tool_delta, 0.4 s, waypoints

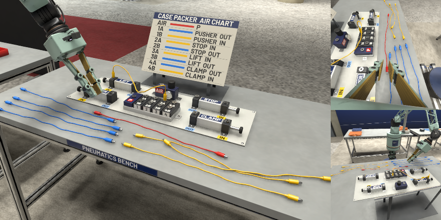R -266 460 958, 53 80 -28, -54 7 -84, 21. Camera 567, 1 49 87, 100 -3 0

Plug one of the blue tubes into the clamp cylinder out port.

R492524541499517489500
